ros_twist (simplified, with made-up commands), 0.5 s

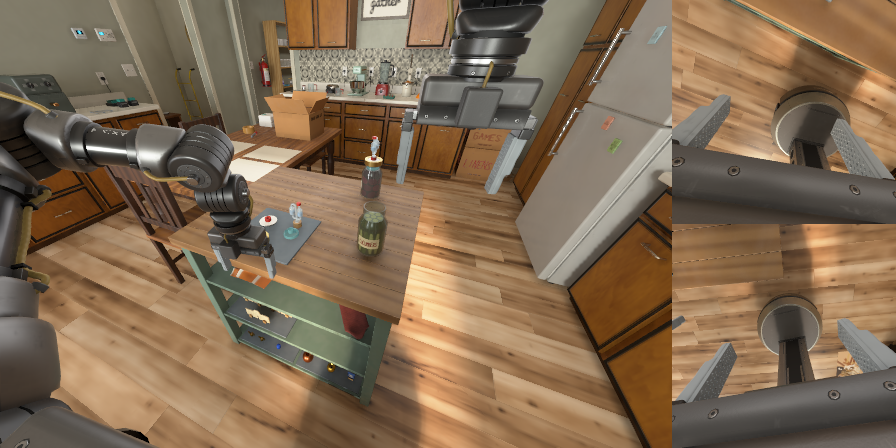R 448 -53 393, 1 0 -100, 0 -100 0, 110. L 436 321 116, 0 0 -100, 5 -100 0, 110. Base. Camera 128 23 530, 78 20 -60, 25 -97 0

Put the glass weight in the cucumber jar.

right_twist: {linear: {x: 0.001, y: -0.002, z: 0.000}, angular: {x: 0.00, y: 0.00, z: 0.00}}
right_gripper: {position: 0.110}
left_twist: {linear: {x: 0.001, y: 0.000, z: 0.000}, angular: {x: 0.00, y: 0.00, z: 0.00}}
left_gripper: {position: 0.110}
cmd_vel: {linear: {x: 0.222, y: -0.009}, angular: {z: -0.168}}
